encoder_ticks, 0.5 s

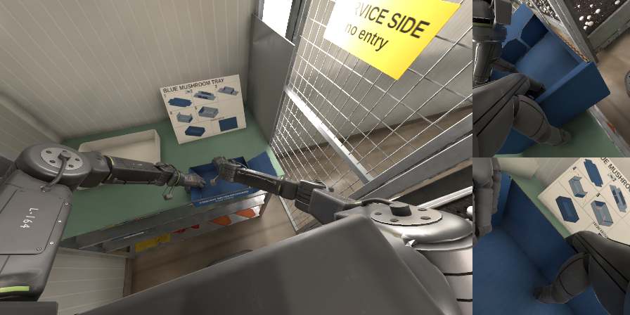R joints 29 21 -61 81 -4 -45 57, 547 -55 21, 20 4 -98, 96 20 20, 45, tips 13 11 104, 18 68 105, 3 69 105, -11 68 102, -23 71 92. L joints 83 15 -147 74 10 19 65, 468 69 15, 0 4 -100, -2 100 4, 42, tips 13 -8 106, 18 -60 104, 4 -65 104, -10 -67 102, -24 -61 92. Torso joints 900. Base. Camera 119 -23 701, 56 -17 -81, -29 -96 0
2373,2285,1359,2964,2000,1532,2692,45,13,11,104,18,68,105,3,69,105,-11,68,102,-23,71,92,2992,2217,370,2889,2161,2260,2791,42,13,-8,106,18,-60,104,4,-65,104,-10,-67,102,-24,-61,92,900,0,0,2048

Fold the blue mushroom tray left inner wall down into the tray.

2438,2311,1355,3029,2130,1430,2631,61,16,-1,104,17,72,105,3,72,105,-11,72,102,-23,74,92,2985,2215,367,2881,2160,2257,2791,41,13,-6,105,18,-55,105,4,-64,105,-10,-66,102,-23,-58,92,900,0,0,2048
